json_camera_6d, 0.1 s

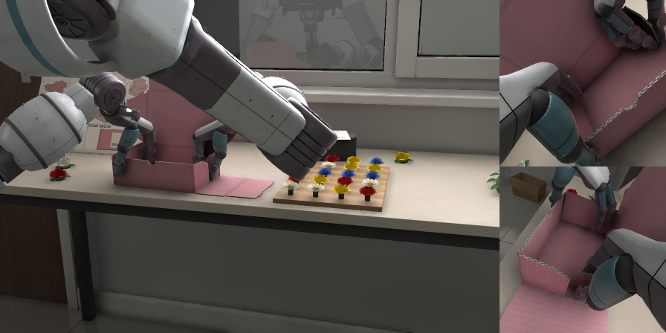R -110 18 1487, -10 99 10, -88 -13 45, 0, tips 22 49 153, 29 66 156, 6 66 152. L -307 -9 1495, -16 90 40, -46 29 -84, 105, tips 21 4 153, 30 -121 154, 8 -121 154. Base. Camera 1199, -2 -96 -28
{"right": {"position": [-0.110, 0.018, 1.487], "rotation": [-0.459, 0.039, -0.888, -0.883, -0.134, 0.451], "gripper": 0.000, "thumb": [0.022, 0.049, 0.153], "index": [0.029, 0.066, 0.156], "middle": [0.006, 0.066, 0.152]}, "left": {"position": [-0.307, -0.009, 1.495], "rotation": [0.874, 0.321, -0.366, -0.458, 0.291, -0.840], "gripper": 0.105, "thumb": [0.021, 0.004, 0.153], "index": [0.030, -0.121, 0.154], "middle": [0.008, -0.121, 0.154]}, "base": [0.000, 0.000, 0.000]}

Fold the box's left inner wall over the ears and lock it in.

{"right": {"position": [-0.110, 0.052, 1.487], "rotation": [-0.452, -0.011, -0.892, -0.886, -0.104, 0.451], "gripper": 0.000, "thumb": [0.023, 0.071, 0.145], "index": [0.029, 0.050, 0.149], "middle": [0.006, 0.061, 0.151]}, "left": {"position": [-0.311, -0.005, 1.501], "rotation": [0.877, 0.311, -0.367, -0.451, 0.268, -0.851], "gripper": 0.103, "thumb": [0.021, 0.003, 0.153], "index": [0.030, -0.121, 0.154], "middle": [0.003, -0.120, 0.155]}, "base": [0.000, 0.000, 0.000]}
